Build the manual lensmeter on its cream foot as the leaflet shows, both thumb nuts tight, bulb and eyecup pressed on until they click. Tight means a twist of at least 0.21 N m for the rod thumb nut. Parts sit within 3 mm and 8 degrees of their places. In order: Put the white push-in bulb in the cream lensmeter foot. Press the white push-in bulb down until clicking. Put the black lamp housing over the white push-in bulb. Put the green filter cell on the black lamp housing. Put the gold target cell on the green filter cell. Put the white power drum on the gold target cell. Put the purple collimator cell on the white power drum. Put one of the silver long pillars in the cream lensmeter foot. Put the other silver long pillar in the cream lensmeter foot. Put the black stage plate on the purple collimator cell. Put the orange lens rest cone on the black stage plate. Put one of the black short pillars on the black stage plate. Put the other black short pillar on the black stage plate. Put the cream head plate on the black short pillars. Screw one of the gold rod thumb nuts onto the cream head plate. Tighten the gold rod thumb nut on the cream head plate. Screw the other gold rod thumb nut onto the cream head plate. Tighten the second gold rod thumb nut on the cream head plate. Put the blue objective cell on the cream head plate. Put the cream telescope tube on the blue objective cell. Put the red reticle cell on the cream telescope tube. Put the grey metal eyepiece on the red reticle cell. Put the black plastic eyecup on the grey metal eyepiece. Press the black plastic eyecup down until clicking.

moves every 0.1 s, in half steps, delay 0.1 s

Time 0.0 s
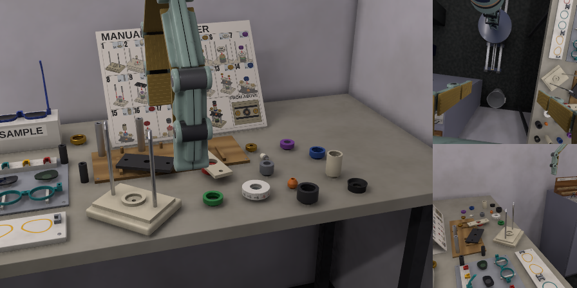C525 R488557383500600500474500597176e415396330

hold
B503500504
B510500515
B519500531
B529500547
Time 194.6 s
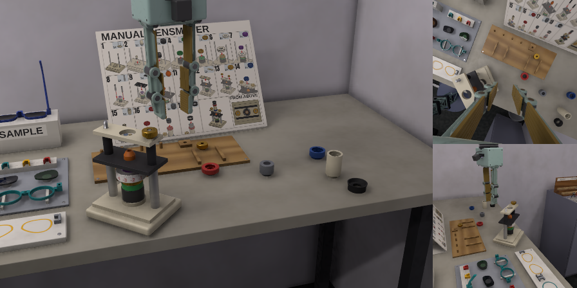C525 R479588489499600498582502558046e443428407

R529560596506426498500
R527560596506426498500
R525562596506428498500
R527564596504430500500
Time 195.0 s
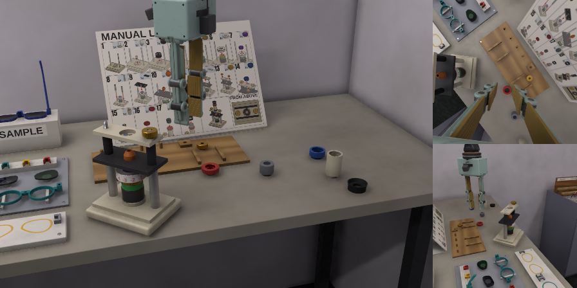C525 R485599509500600498540502592046e448446422

R523568592506432500500
R519572585506434498500
R513568559506448498500
R507558536506464498500
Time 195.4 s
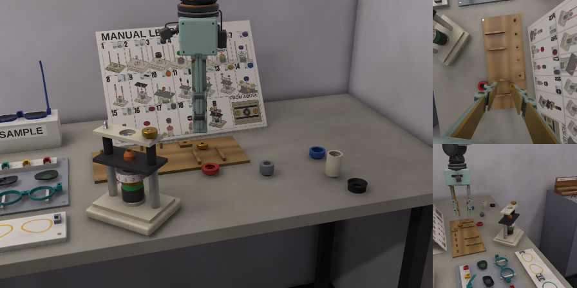C525 R490613527499600498492502600046e452468436

R503534514506480498500
hold
R498500502
R500500500
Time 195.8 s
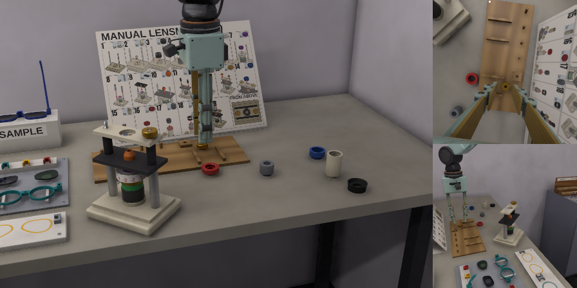C525 R491620532500600499474501597046e452475439

hold
hold
hold
R502500500
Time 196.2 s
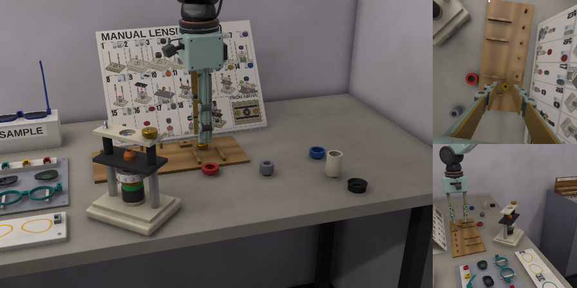C525 R491620532501600500475500597046e452474439

R502500500
hold
hold
hold
R498514502
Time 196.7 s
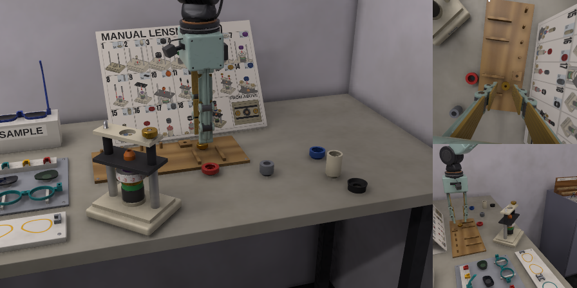C525 R491620532501600500475500597046e452474439

R496528502
R496534502
R498524500
R500514500
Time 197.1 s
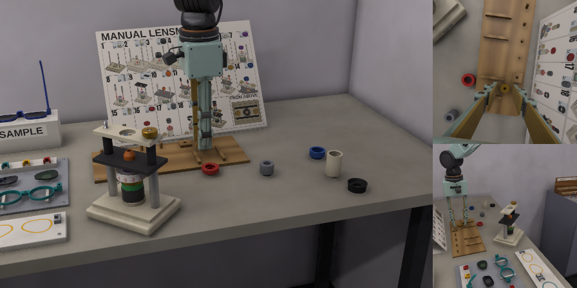C525 R490625532501600500475500597046e453477440

hold
hold
hold
R500500500500500500460
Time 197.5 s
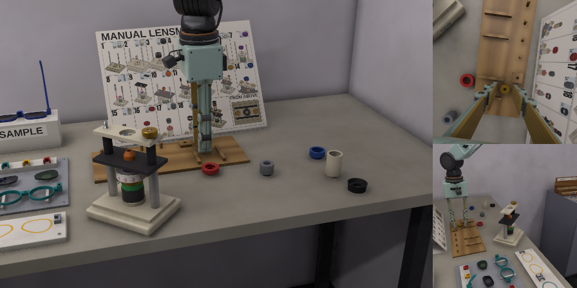C525 R490627532501600500475500597046e453478441

R500500500500500500460
R500500500500500500460
R500500500500500500469
hold
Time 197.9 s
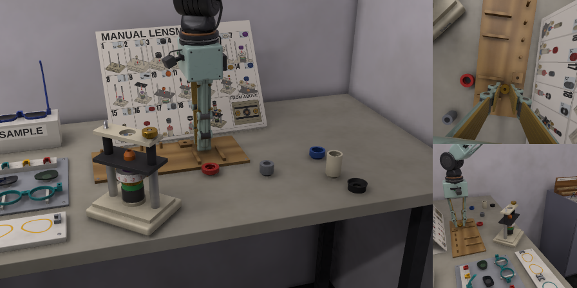C525 R490627532501600500475500597027e453478441

hold
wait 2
R498474498500488500500
R494450494500474500500
R485430481500456500500
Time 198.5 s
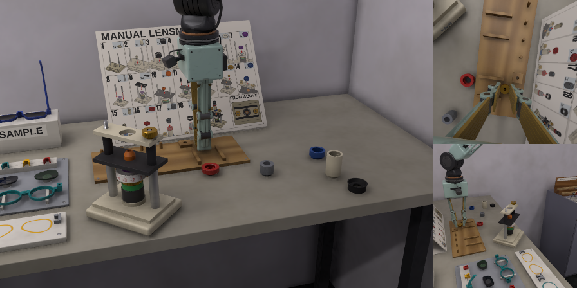C525 R490626532501600500472500596027e452477440

R476432470498440500500
R471432460498432500500
R470432454496430500500
R470434448496430502500
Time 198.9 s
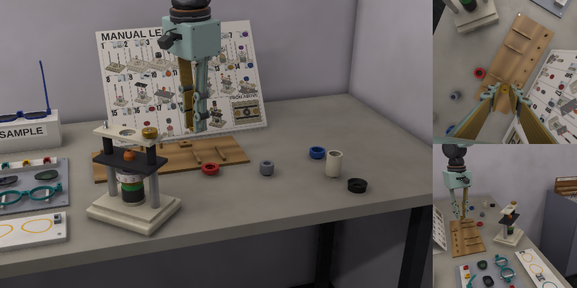C525 R486611527501600502436500577027e449462433

R468432444496430502500
R467430440496430502500
R465430437494430500500
R463432433494430500500
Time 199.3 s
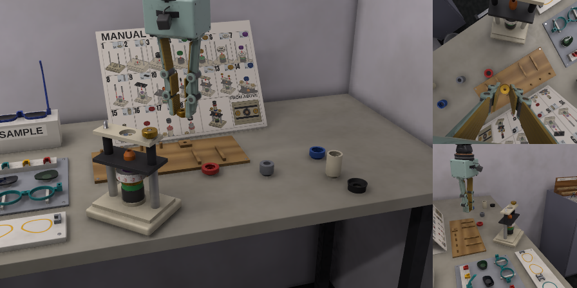C525 R479597515501600502407500536027e444445423

R461434431494430502500
R458436427494430502500
R454442425494430502500
R450450422496430500500
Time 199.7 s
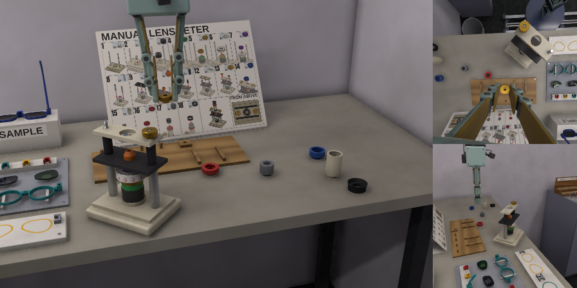C525 R471583501501600502401501485027e437428410

R446456420496430500500
R442466418494430502500
R440480420494432502500
R440502426494432502500
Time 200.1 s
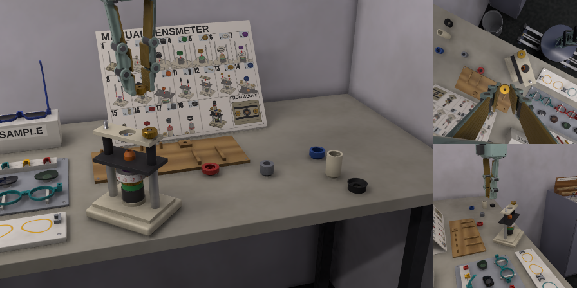C525 R460574484501600502422502438027e429414396

R441518432494434502500
R456532453496446502500
R474536474496462502500
R489526489496480502500
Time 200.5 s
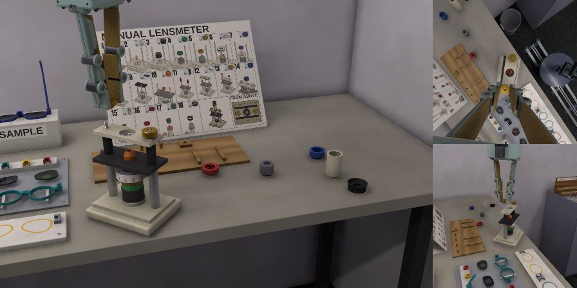C525 R449577470501600501458501409027e424409390

hold
hold
hold
hold
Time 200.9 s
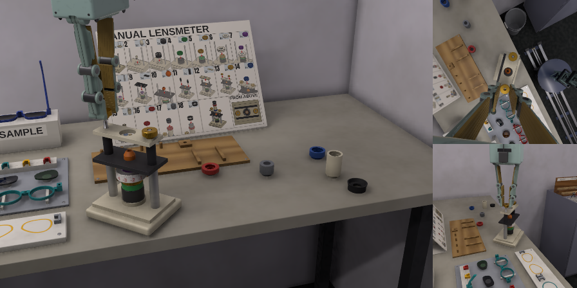C525 R447580469500600499466499406027e424410391

hold
hold
R500502502
hold
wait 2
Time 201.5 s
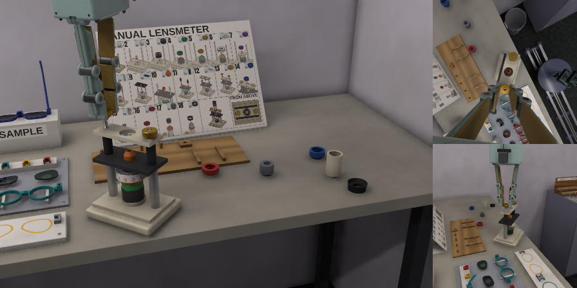C525 R447580469500600499466499406027e424410392

R500504498502500500500
R498510498
R500512500
R500514500
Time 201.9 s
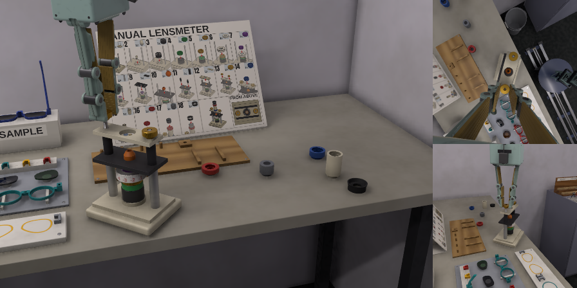C525 R447581469500600500466500406027e424410392

R500514500
R500512500
R500506500
hold
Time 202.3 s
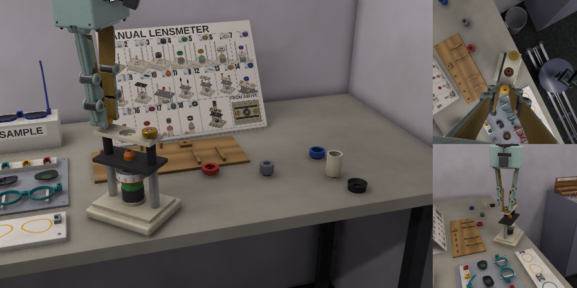C525 R447584469500600500466500406027e425411394

hold
R500502500500516500500
R500502500500536500500
R500502500500558500500
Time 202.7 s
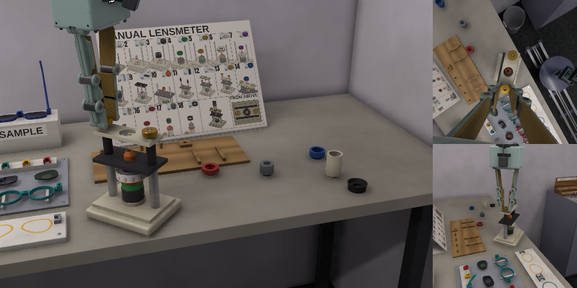C525 R447584469500600500458500409027e425411394

R500502500500574500500
R500502498500580500500
R500502498500582500500
R500502498500582502500
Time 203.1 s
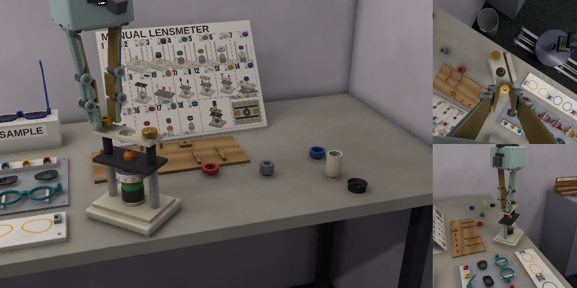C525 R447584469500600500418500442027e425411394

R500502498500582502500
R500502498498582500500
R500502498498582500500
R500502498498582502500
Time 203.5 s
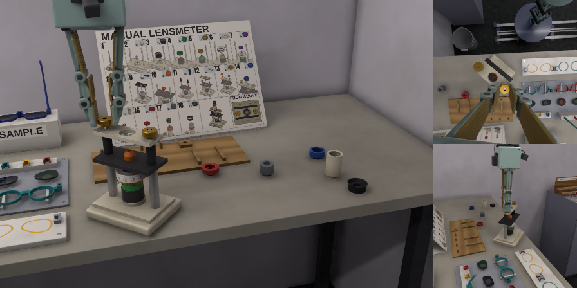C525 R447584469500600500400500499027e425411394

R500502498500584502500
R498502498500584500500
R498502498500582500500
R498502498500582502500
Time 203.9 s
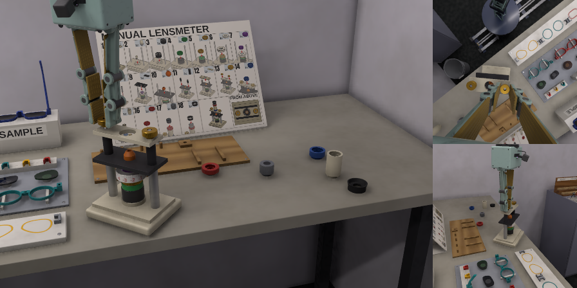C525 R447584469500600501418500557027e425411394

R500502498498582502500
R498502498498582502500
R498502498500582502500
R498502498500582502500
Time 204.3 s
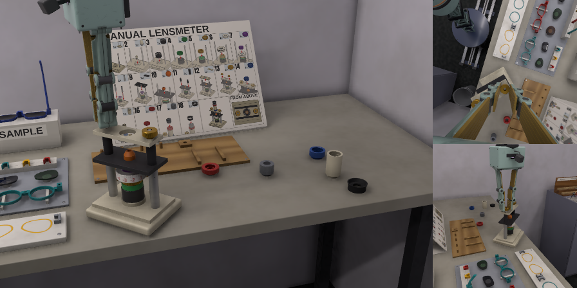C525 R447584469500600500464500593027e425411394

R498502500500582502500
R498502500500582502500
R498502500500582500500
R498502500500582500500
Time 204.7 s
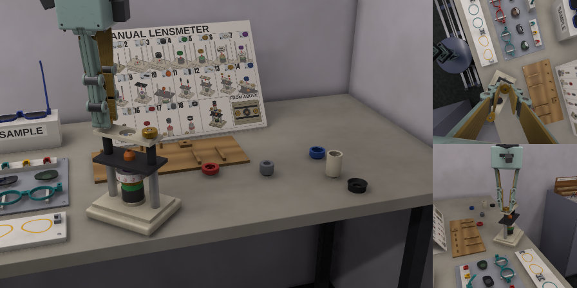C525 R447584469500600500523500597027e425412394

R498502500500582502500
R498502500500582502500
R498502500500584502500
R498502500500582500500
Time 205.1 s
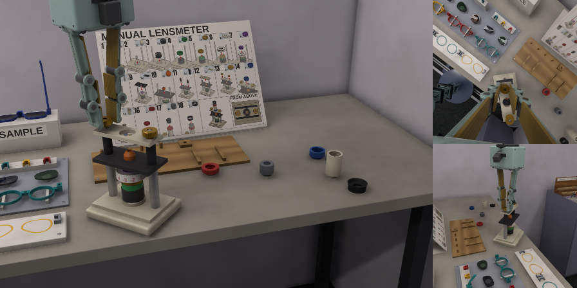C525 R447584469500600500575500567027e425411394

R498502500500582500500
R498502500500580502500
R498502500500566502500
R498502500500546500500
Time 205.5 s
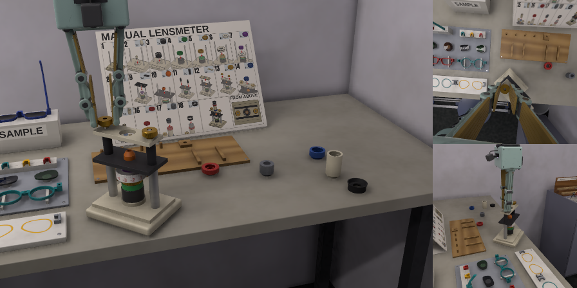C525 R447584469500600500599500514027e425411394

R498502500500524500500
R500502500500508502500
hold
hold
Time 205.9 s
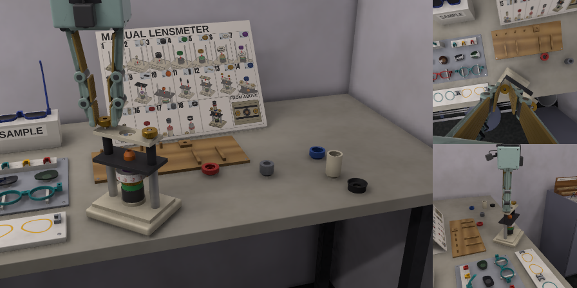C525 R447584469500600500600500498027e425411394

R498502500500500500510
hold
hold
hold
hold
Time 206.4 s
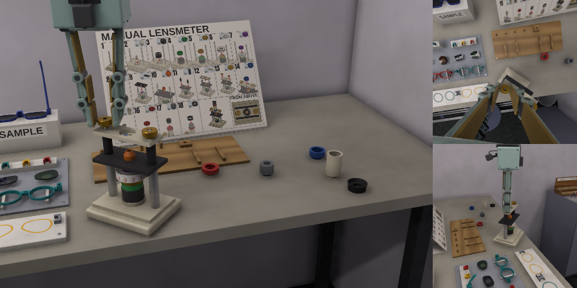C525 R447584469500600500600500498037e425412394

hold
R500498502500482500500
R500498500500464500500
R500500500500442500500
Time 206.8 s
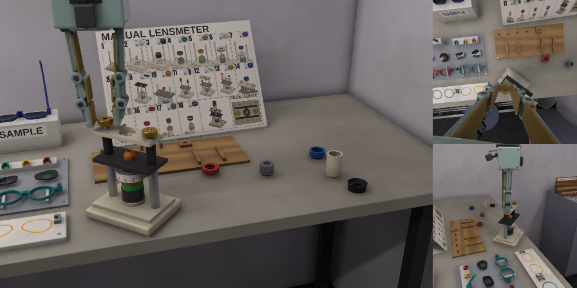C525 R447584469500600500600500507037e425412394

R500500500500426500500
R500500500500418500500
R500500500500418500500
R502500500500418500500
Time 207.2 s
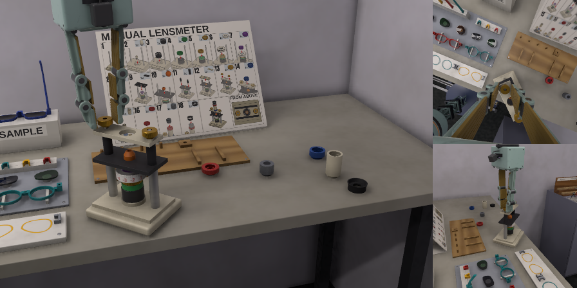C525 R447584469500600500582500557037e425412394

R500500500500418500500
R500500500500418500500
R500500500500418500500
R500500500500416500500
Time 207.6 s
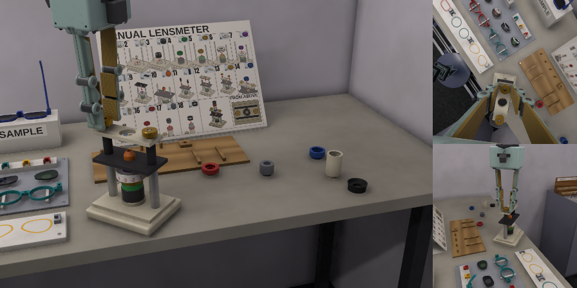C525 R447584469500600500535500593037e425412394

R500500500500418500500
R500500500500418500500
R500500500500418500500
R500500500500416500500
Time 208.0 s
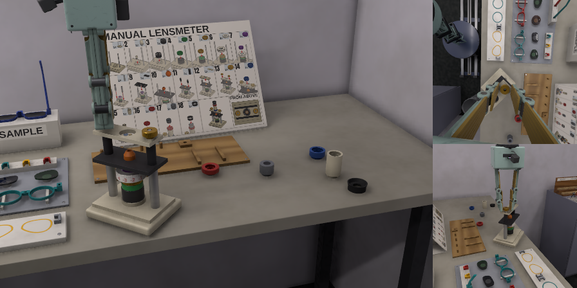C525 R447584469500600500476500597037e425412394

R500500500500418500500
R500500502500418500500
R500500500500418500500
R500500500500418500500
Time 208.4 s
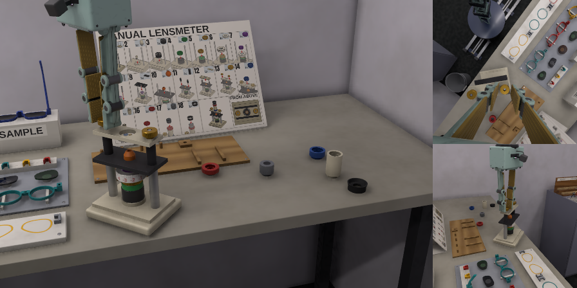C525 R447584469500600500424500565037e425412394

R500500500500418500500
R500500500502416500500
R500500500502416500500
R500500500500418500500
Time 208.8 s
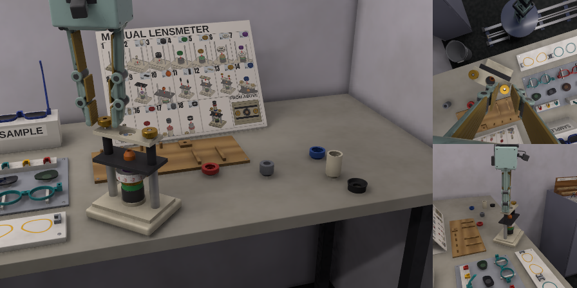C525 R447584469500600500400500510037e425412394

R500500500500418500500
R500500500500418500500
R500500500500418500500
R500500500500418500500
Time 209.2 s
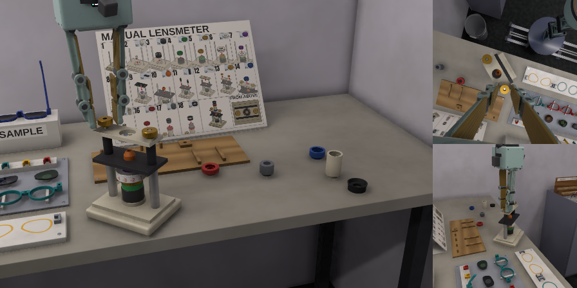C525 R447584469500600500412500452037e425412394

R500500500500418500500
R500500500500418500500
R500500500500418500500
R500500500500416500500
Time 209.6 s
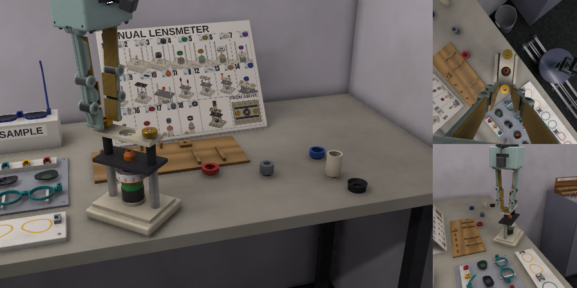C525 R447584469500600500456500410037e425412394

R500500500502416500500
R500500500502418500500
R500500500500418500500
R500500500500418500500
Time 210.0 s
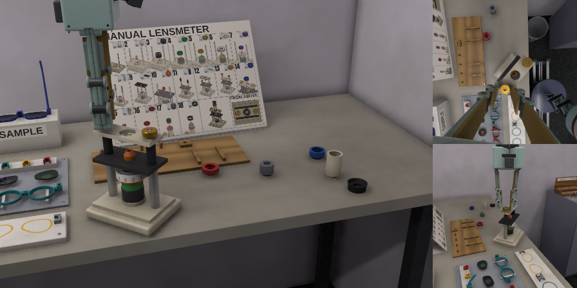C525 R447584469500600500515500401037e425412394

R500502500500418500500
R500500498500420500500
R500498500500434500500
R500500502500452500500
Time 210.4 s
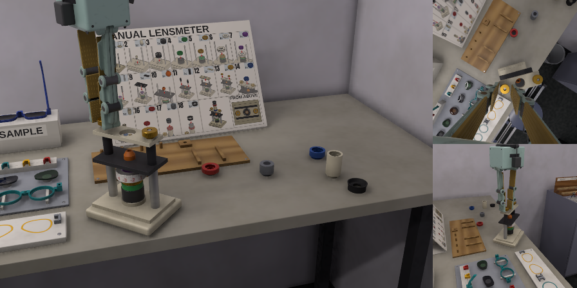C525 R447584469500600500568500427037e425412394

R500500500500472500500
hold
hold
R500500500500502500463
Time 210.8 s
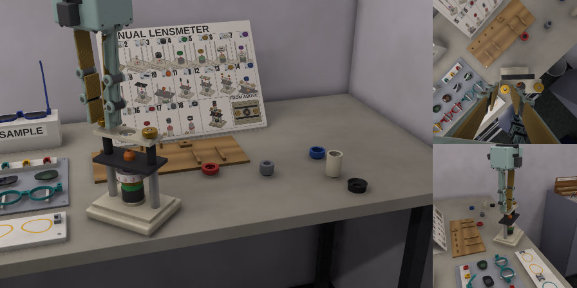C525 R447584469500600500580500439037e425412394

hold
hold
hold
hold
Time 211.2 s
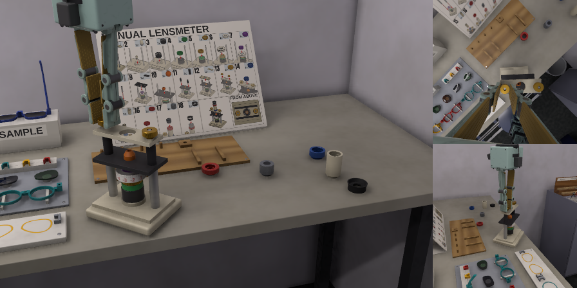C525 R447584469500600500579500439027e425412394

hold
hold
hold
R500500502500516500500
R500502502500536500500
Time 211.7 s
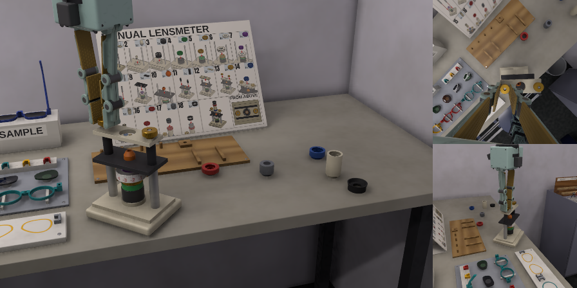C525 R447584469500600500579500438026e425412394

R500502502500558500500
R500502500500574500500
R500502500500582500500
R500502500500584500500
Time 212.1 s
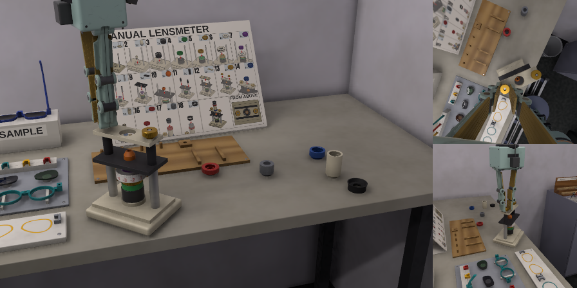C525 R447584469500600500544500410026e425412394

R500502500500582500500
R500502500500582500500
R500502500500582500500
R500500500500584500500
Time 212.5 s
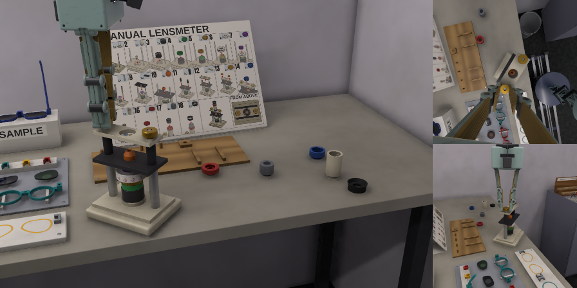C525 R447584469500600500485500401026e425412394

R500500500500584500500
R500500500500584500500
R500500500500582500500
R500500500498582500500
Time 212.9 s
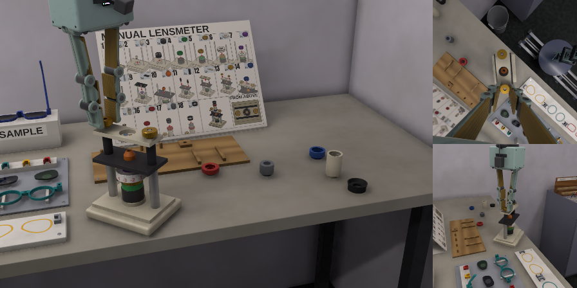C525 R447584469500600500430500428026e425412394

R500500498500582500500
R500500498500582500500
R500500498500584502500
R500500498498584502500
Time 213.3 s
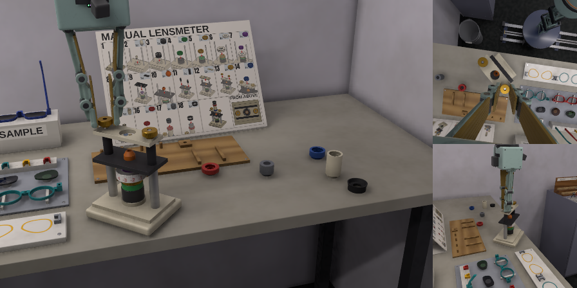C525 R447584469500600500402500481026e425412394

R500500498498582502500
R500500498498582502500
R498500498500584500500
R498500498500584500500
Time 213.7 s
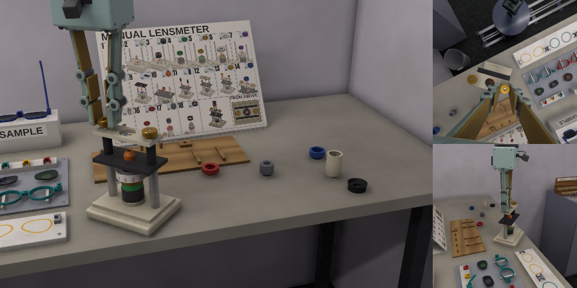C525 R447584469500600500408500540026e425412394

R498500498500582502500
R500500498498582502500
R498500498498584502500
R498500498500584502500
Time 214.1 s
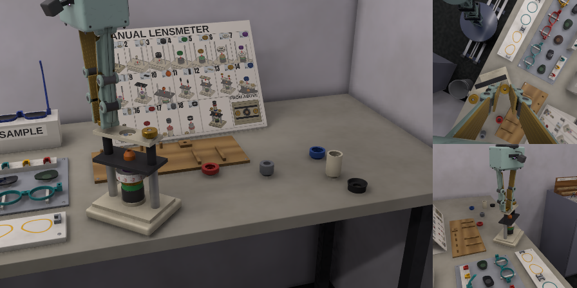C525 R448584469500600500448500585026e425412394

R498500498500582502500
R498500500500582500500
R498500500500584502500
R498500500500584502500
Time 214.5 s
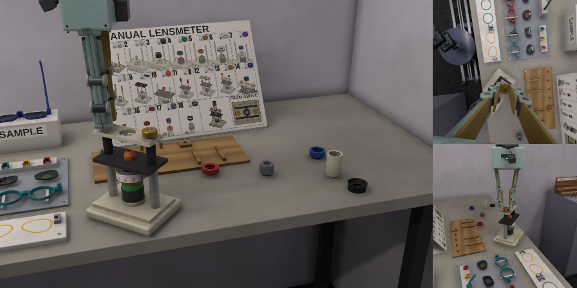C525 R448585469500600500506500600026e425412394

R498500500500584502500
R498500500500582500500
R498500500500582500500
R498500500500582502500
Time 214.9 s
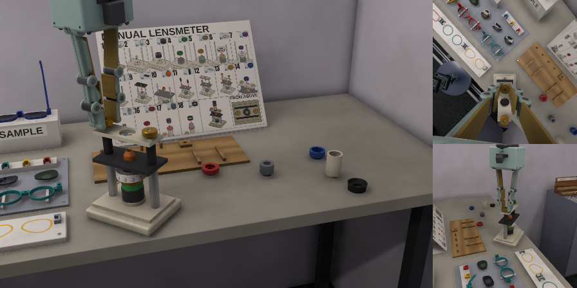C525 R448585469500600500563500578026e425412394

R498500500500582500500
R498500500500584500500
R498500502500582500500
R498500502500568502500
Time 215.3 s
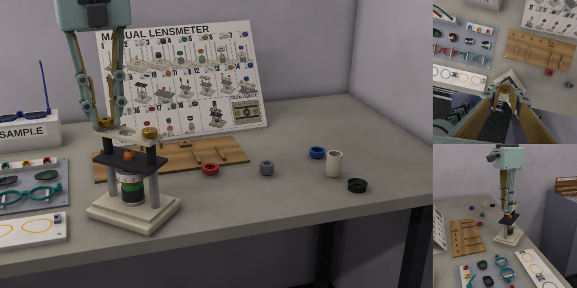C525 R447585469500600500596500528026e425412394

R498500502500548502500
R500500502502526500500
hold
R498500502500502502500
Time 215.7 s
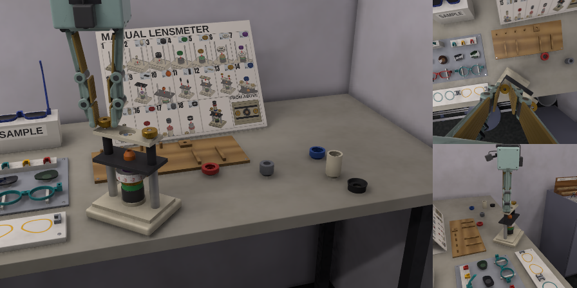C525 R447585469500600500600500498026e425412394

hold
hold
R500500500502498500511
hold
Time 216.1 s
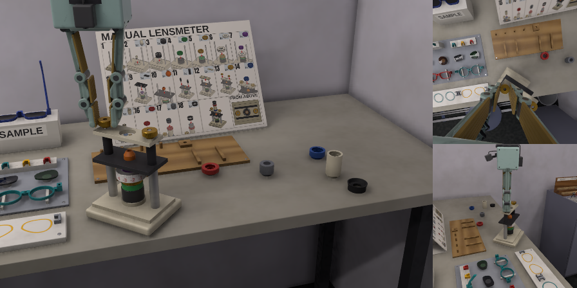C525 R447585469500600500600500497026e425412394

hold
hold
hold
hold
hold
